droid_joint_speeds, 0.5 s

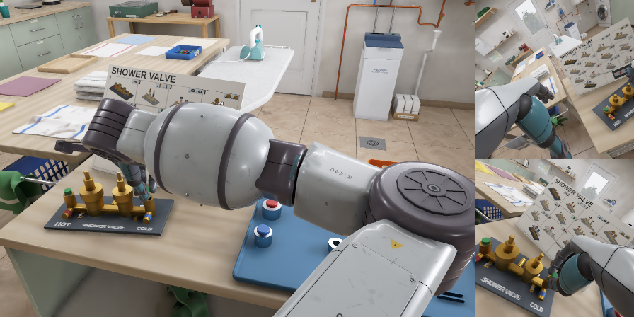R joints 131 37 -88 117 55 -79 76, 745 3 88, 9 4 -100, 99 13 9, 6, tips 21 44 154, 34 71 155, 9 70 155. L joints 132 67 -57 113 81 -98 42, 673 349 314, 0 0 -100, -100 0 0, 119, tips 21 14 152, 30 -130 154, 6 -130 154. Torso joints 276. Camera 165 -341 547, 84 19 -51, 22 -98 -1

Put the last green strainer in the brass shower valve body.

[-0.04, 0.00, -0.01, 0.00, -0.05, 0.01, 0.01, 1.00, 0.000, 0.000, 0.000, 0.000, 0.000, 0.000, 0.000, 0.000, 0.000, 0.00, 0.00, 0.00, 0.00, 0.00, 0.00, 0.00, 0.00, 0.000, 0.000, 0.000, 0.000, 0.000, 0.000, 0.000, 0.000, 0.000, 0.000]
